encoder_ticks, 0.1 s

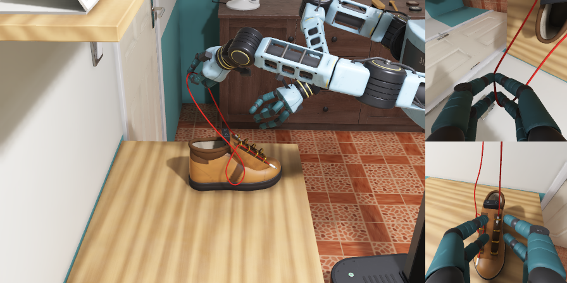R joints 109 28 -117 121 -148 70 16, 545 -38 199, 85 12 -51, 14 -99 0, 24, tips 18 -20 131, 19 20 131, -19 20 131, -19 -20 131. L joints 104 9 -95 38 -52 51 110, 721 -15 349, 47 -67 -58, 21 72 -66, 0, tips 18 3 132, 19 -8 132, -19 -5 132, -19 5 132. Torso joints 672. Base. Camera 798 1208 875, -8 -85 -51, -100 10 0
3291,2367,714,3425,359,2841,2233,24,18,-20,131,19,20,131,-19,20,131,-19,-20,131,3230,2152,967,2476,1460,2624,3295,0,18,3,132,19,-8,132,-19,-5,132,-19,5,132,672,0,0,2048

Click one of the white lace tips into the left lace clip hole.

3292,2367,714,3425,359,2841,2233,24,18,-20,131,19,20,131,-19,20,131,-19,-20,131,3231,2162,964,2494,1457,2617,3303,0,19,-15,123,19,19,117,-19,20,117,-19,-18,118,672,0,0,2048
